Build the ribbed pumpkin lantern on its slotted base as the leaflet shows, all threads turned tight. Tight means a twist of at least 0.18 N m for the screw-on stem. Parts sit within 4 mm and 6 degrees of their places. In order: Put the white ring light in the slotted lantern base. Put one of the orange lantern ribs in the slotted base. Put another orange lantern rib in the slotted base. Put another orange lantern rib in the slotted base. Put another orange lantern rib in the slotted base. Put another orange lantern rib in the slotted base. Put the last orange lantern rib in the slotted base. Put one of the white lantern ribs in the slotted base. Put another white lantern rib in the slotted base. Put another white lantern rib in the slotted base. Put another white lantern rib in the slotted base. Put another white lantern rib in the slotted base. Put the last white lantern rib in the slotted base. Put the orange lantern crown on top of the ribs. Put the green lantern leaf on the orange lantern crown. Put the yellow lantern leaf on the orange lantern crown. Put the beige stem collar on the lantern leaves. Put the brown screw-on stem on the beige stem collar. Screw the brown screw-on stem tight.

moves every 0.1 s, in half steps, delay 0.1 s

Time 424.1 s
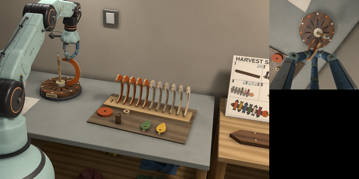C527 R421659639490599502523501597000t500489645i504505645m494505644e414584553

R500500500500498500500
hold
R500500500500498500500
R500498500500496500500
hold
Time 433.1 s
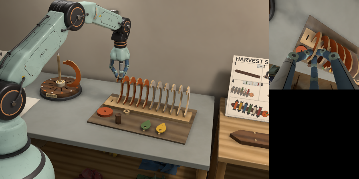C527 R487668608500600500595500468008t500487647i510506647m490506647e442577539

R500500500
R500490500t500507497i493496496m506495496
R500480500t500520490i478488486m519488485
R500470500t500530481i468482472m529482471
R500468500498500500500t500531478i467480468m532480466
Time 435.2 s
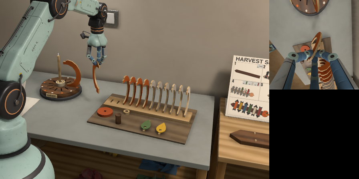C527 R457654615499600498586502551000t500489646i505505644m496504645e428567538

R412494520499426504500
R414496520501428504500
R414496520501428504500
R416496520500428502500
R417496522501428504500
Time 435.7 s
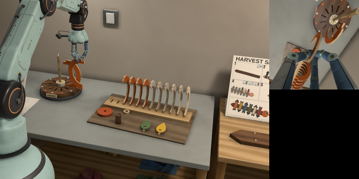C527 R434653620498600497534504594000t500489646i505505644m496504645e418566540

R417496522501430504500
R415498524501428504500
R415500524503428504500
R419502523503430504500
R427502524503434504500
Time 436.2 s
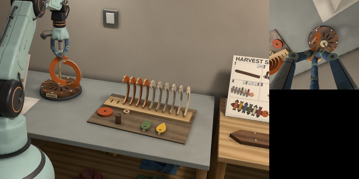C527 R411652627497600496467502594000t500489646i505505644m496504645e408568544

R435506524501440504500
R447510520501450504500
R464516515502466502500
R479518508502482502500
R492516503500492502500
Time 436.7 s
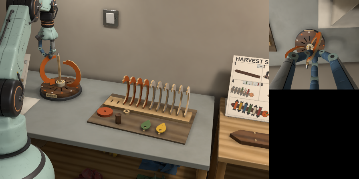C527 R397655632497600496429500570000t500489646i505505644m496504645e401574548

R500512502
R502508502
R500504500
R500502500
R500502500
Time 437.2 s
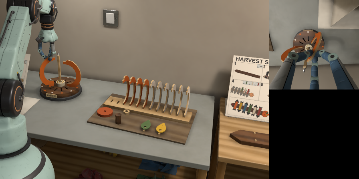C527 R396658632496600496428500569000t500489646i505505644m496504645e401576549

hold
hold
hold
R502504500
R502508502
R502510502
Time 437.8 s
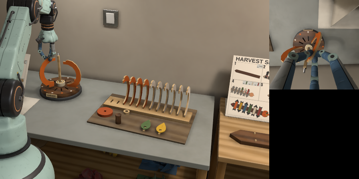C527 R396658632496600496428500569000t500489646i505505644m496504645e401576550

R500508500
R500504500
hold
hold
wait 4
R500500500500498498500
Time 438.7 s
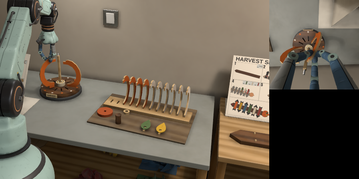C527 R396660632496600496428500569000t500489646i505505644m496504645e401577550

hold
R500500500500498500500
hold
R500500500500498500500
hold
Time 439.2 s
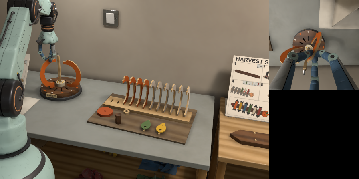C527 R396660632496600496427500568000t500489646i505505644m496504645e401577550

R500500500500498500500
hold
hold
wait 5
R500500500500500502500
hold
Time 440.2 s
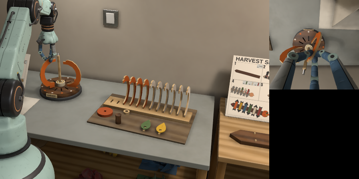C527 R396660632497600496426500567000t500489646i505505644m496504645e401577550

hold
R500500500500502500500
R500500500500504500500
hold
R500500500500502500500
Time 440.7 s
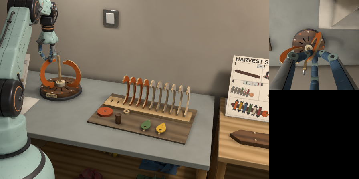C527 R396660632496600496427499568000t500489646i505505644m496504645e401577550

hold
hold
hold
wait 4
R500508500
R500516500
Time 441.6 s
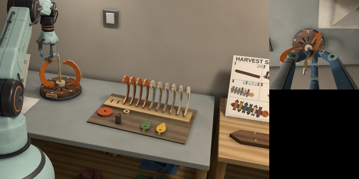C527 R396660632496600496427499569000t500489646i505505644m496504645e401577550

R500516500
R500512498
R497510496502500498500
R495508495504500497500
R495508495506500497500
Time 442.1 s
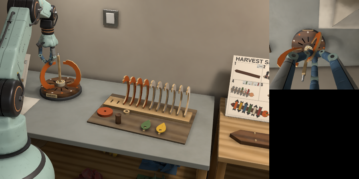C527 R396664632497600497427500569000t500489646i505505644m496504645e400577550

R495506495504500497500
R495504497502500498500
R498504500
hold
hold
hold
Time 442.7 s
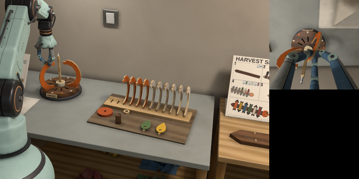C527 R395664631498600500427499569000t500489646i506505644m496505645e400575549

R500506500t500516491i482489486m519488485
Rt500501500i499500500m501500500
Rt500498500i502501500m498501500
Rt500496500i503501500m497502500
Rt500493500i506502500m491504500
Rt500492500i507503501m491503500
R500498500t500496500i507503501
Rt500500501i505502501
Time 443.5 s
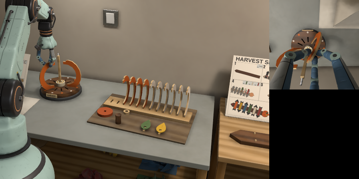C527 R395665631498600499427499569016t500481646i512508645m488509646e400575549

Rm498501501
hold
hold
hold
R500486500
R500472500
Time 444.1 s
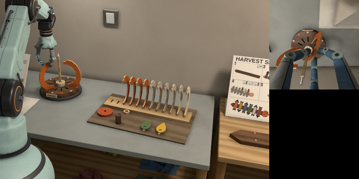C527 R395665631498600499427499569022t500481647i516510646m484510647e400575549

R500464498
R504462497500504500500
R519464492500516500500
R538468487502530500500
R559478479504548499500
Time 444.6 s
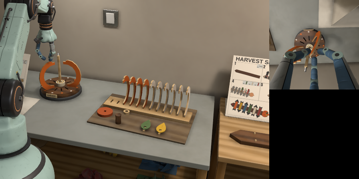C527 R397656631498600500431499573022t500481647i516510646m484510647e400571546

R578484473504562499500
R586490472504568499500
R587494474506570499500
R589496473506572501500
R591496473507570503500
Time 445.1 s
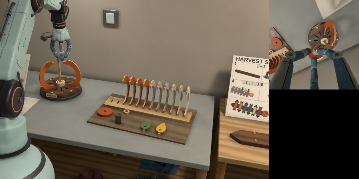C527 R417652624500600505481496598022t500481647i516510646m484510647e409562538

R591496475507570503500
R591498475507570503500
R589500475505570503500
R589500475507570505500
R589498477507570505500
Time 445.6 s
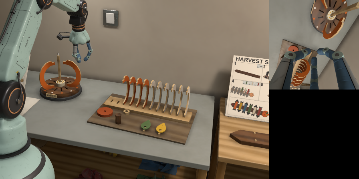C527 R442651617502600510546490588022t500481647i516510646m484510647e418558532

R589498477507570505500
R589502477507570507500
R589502477509568506500
R591502477509568506500
R589504475510568508500
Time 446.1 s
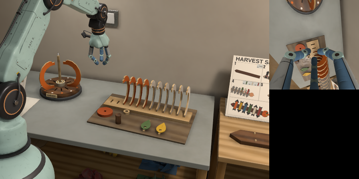C527 R467651611505599515591490541022t500481647i516510646m484510647e428557528

R587506478510568510500
R585510478508566511500
R572518481508554509500
R556524485507542505500
R535526491505526503500
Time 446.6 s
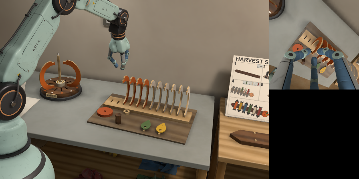C527 R490654605506598520598498481022t500481647i516510646m484510647e438561526

R514524497502512502500
R504518499
R500510500
R500504500
R500504500
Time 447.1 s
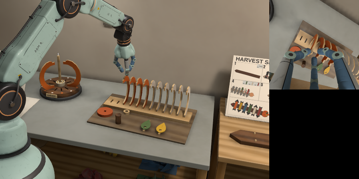C527 R494659604507598521595500468022t500481647i516510646m484510647e441563527

hold
R500502500
hold
hold
R500512500498500500500t500503499i499499500m503498499
R500524500t500507497i494497497m507495496
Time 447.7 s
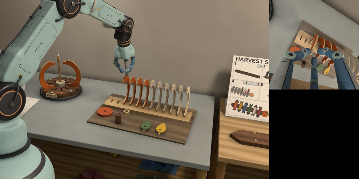C527 R494660604507597521595500468022t500481647i516510646m484510647e441563527

R500532502498500500500t500503499i499499500m503498499
R500532502t500499501i500500501m498501501
R500526500
R500518500
R500510500t500499500
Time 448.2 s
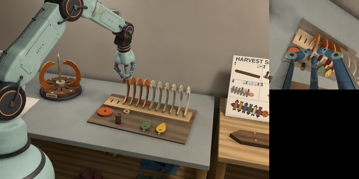C527 R494667604507598520595500468017t500484647i515509646m486508646e442566530

R500504500
hold
hold
hold
R500502500t500505500i496498500m504497500
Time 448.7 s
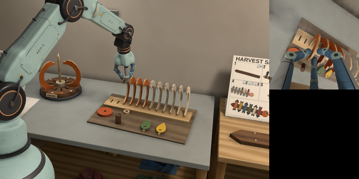C527 R494668604507598520595500468019t500483647i515509646m485509647e443567530

hold
Rt500505500i496497500m505497500
Rt500505500i496497500m505497500
Rt500500499i496497500m505497500
Rt500500499i495497499m500500499
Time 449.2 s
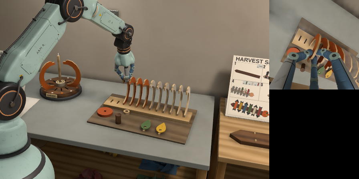C527 R494669604507598520595500468010t500487647i511507647m489507647e443567530

R500492500i494496499
R500480500i497498499
R500470500t500513494i486491491m516490491
R500468500t500524485i474484477m530482478
R500478500t500532477i468479465m536479466
